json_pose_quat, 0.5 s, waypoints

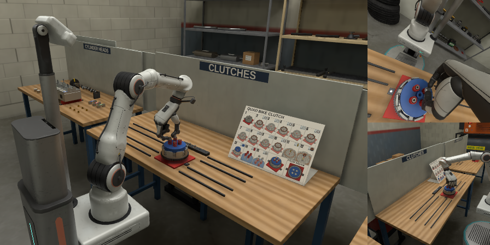R 508 161 118, 18 -4 -98, -97 19 -18, 3, tips 24 49 153, 25 84 156, 9 62 97, -14 58 87, -31 56 79. Base. Camera -379 -932 755, 62 69 -36, 75 -66 2
{"arm": {"position": [0.508, 0.161, 0.118], "rotation": [0.055, -0.633, 0.769, -0.072], "gripper": 0.003, "thumb": [0.024, 0.049, 0.153], "index": [0.025, 0.084, 0.156], "middle": [0.009, 0.062, 0.097], "ring": [-0.014, 0.058, 0.087], "little": [-0.031, 0.056, 0.079]}, "base": [0.000, 0.000, 0.000]}

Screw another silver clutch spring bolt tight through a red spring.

{"arm": {"position": [0.508, 0.161, 0.119], "gripper": 0.007, "thumb": [0.024, 0.046, 0.154], "index": [0.025, 0.087, 0.156], "middle": [0.009, 0.061, 0.103], "ring": [-0.014, 0.058, 0.092], "little": [-0.031, 0.056, 0.082]}}
